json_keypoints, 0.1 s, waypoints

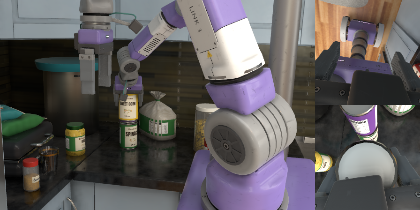R 448 -583 1131, 17 -62 -77, -96 -27 0, 78. L 363 -21 1290, 0 0 -100, 0 -100 0, 94. Camera 59 796 1438, 19 -96 -22, -98 -20 2
{"right": {"points": [427.5, -509.1, 1222.9, 494.7, -570.1, 1130.4, 400.6, -596.0, 1130.7]}, "left": {"points": [363.2, -20.6, 1410.4, 363.1, -77.5, 1290.4, 363.1, 36.5, 1290.5]}}

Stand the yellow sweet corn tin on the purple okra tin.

{"right": {"points": [431.2, -537.7, 1297.7, 491.3, -599.6, 1205.9, 418.3, -622.9, 1205.9]}, "left": {"points": [362.9, -20.2, 1410.6, 362.8, -77.2, 1290.6, 362.9, 36.8, 1290.6]}}
